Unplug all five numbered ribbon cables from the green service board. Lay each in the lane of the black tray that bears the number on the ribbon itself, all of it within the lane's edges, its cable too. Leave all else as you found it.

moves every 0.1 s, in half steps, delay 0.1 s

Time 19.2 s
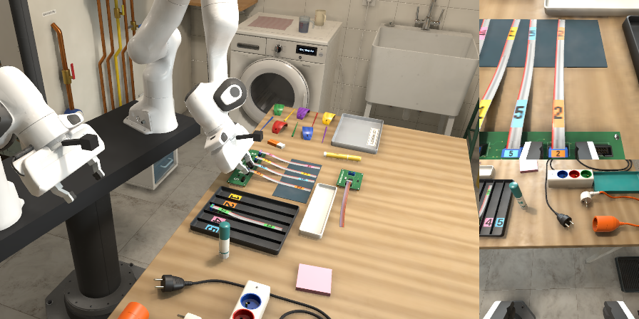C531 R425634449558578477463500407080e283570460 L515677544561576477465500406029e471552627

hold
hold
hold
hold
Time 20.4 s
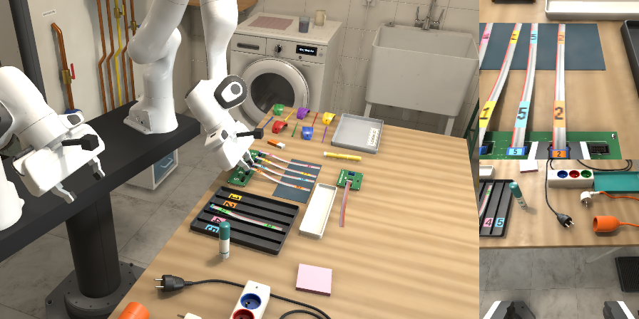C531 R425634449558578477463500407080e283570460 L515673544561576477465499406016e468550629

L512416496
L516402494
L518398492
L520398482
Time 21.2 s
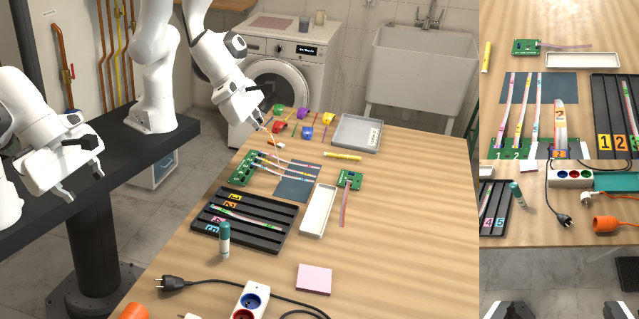C531 R424634449558578477463500407080e283570460 L520635536561576477465500406016e449539637

L467502400
L467512404498502500500
L469514410
L475514426
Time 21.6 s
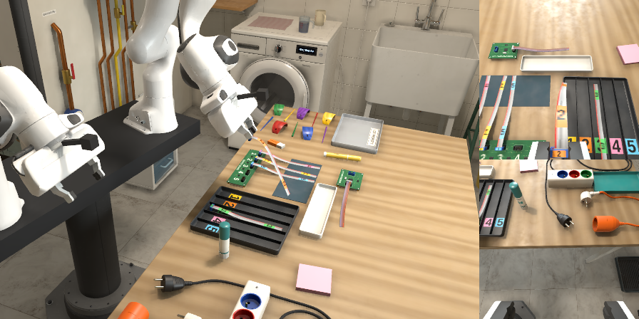C531 R425634449558578477463500407080e283570460 L513634515561576477465500406016e457545628

L482512444
L490508464
L494504480
L496502492
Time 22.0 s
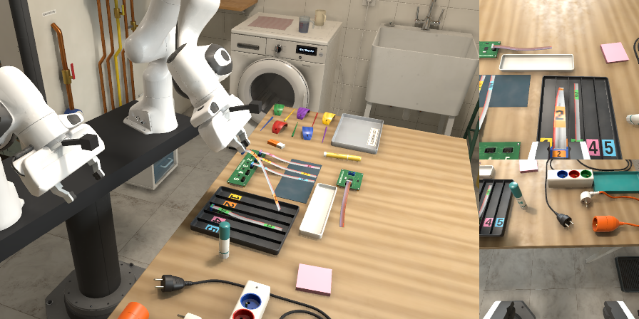C531 R425634449558578477463500407080e283570460 L509636502561576477465500406016e461550620

hold
hold
hold
hold
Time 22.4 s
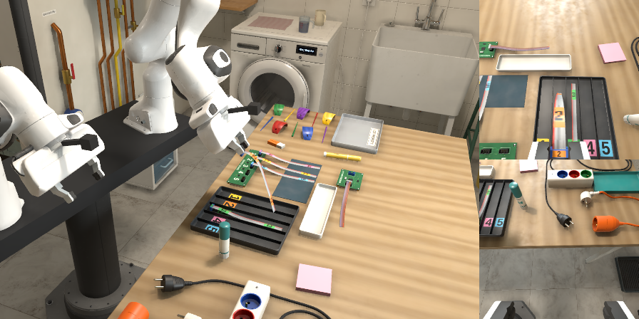C531 R425634449558578477463500407080e283570460 L509636501561576476464500407016e462551619

L496522500
L488548504e516514490
L472568512
R500500500 L456574518
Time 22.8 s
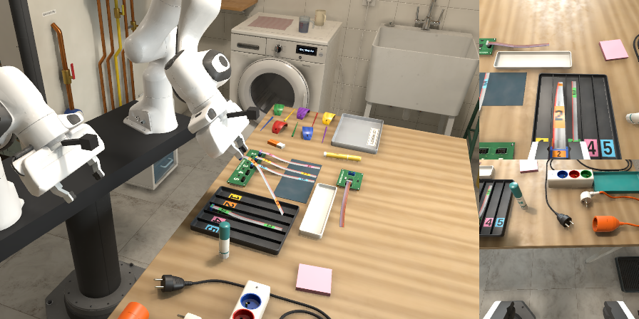C531 R425634449558578477463500407080e283570460 L508641501561576477464500407016e463552618

L446580518
L452586518502500500500
R500500500 L464590516
L474590510
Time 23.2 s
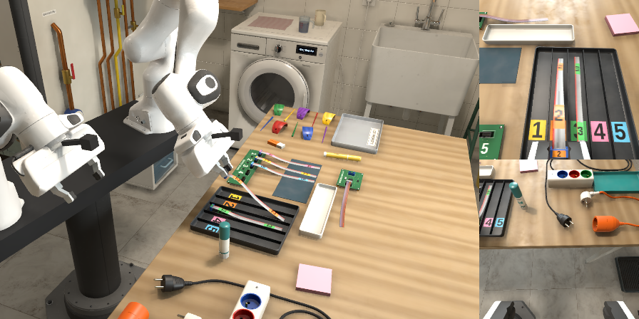C531 R425634449558578477463500407080e283570460 L498659506561576477464500407016e464555614

L484578506
L494558504
L498534500
L500522500
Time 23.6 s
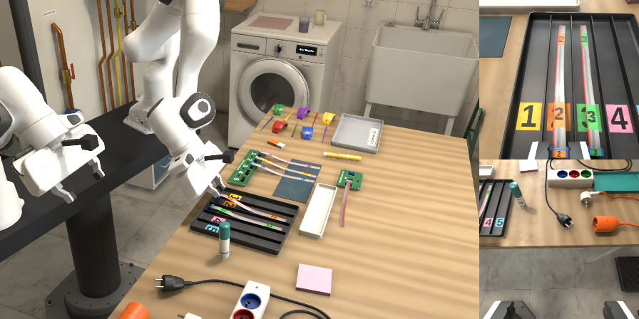C531 R425634449558578477463500407080e283570460 L494675507561576477464500407016e466562608

hold
L498504500
hold
hold
L500500500500500500510
L500500500500500500506
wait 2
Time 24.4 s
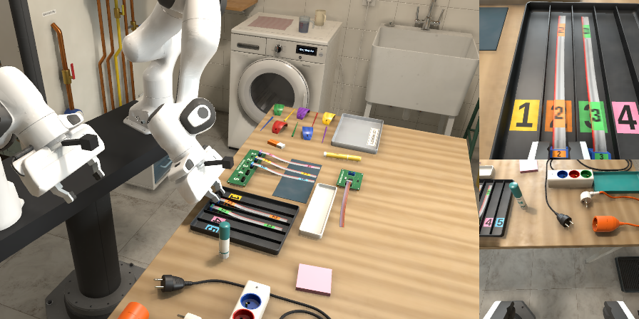C531 R425634449558578477463500407080e283570460 L494678507561576477464500407016e467564607

hold
hold
L500490500
L500474500
